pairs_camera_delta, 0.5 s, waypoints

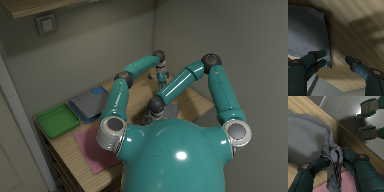R 51 180 1224, -1 61 79, -15 78 -60, 0, tips 0 -10 145, 12 4 147, -12 5 147. L 124 -16 1448, 18 87 46, 20 -49 85, 40, tips 0 29 146, 12 -28 146, -12 -28 147. Base. Camera 1820, 4 -74 -67

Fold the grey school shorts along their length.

R: position x=-1 y=+11 z=-2 rotation rx=+1.5 ry=+0.7 rz=+0.5 grip=+1 thumb thumb_x=+0 thumb_y=+25 thumb_z=-15 index index_x=+0 index_y=-20 index_z=-11 middle middle_x=+0 middle_y=-20 middle_z=-11 | L: position x=-3 y=+5 z=+7 rotation rx=-0.9 ry=-1.5 rz=-1.5 grip=+1 thumb thumb_x=+0 thumb_y=+0 thumb_z=+0 index index_x=+0 index_y=+0 index_z=+0 middle middle_x=+0 middle_y=+0 middle_z=+0 | base forward=+0 left=+0 turn_left=+0.0
